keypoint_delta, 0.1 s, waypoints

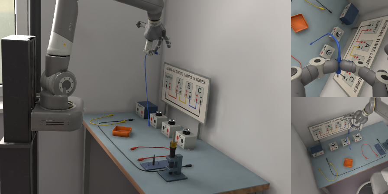R 61 216 1809, 8 85 52, 53 -48 70, 1, tips 0 -14 158, 30 95 176, 0 10 161, -30 95 176. Camera 1487, 2 24 97, 100 -7 0

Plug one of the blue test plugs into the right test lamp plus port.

R543554452494496510484498506t500517489i500500500m500471479r500500500
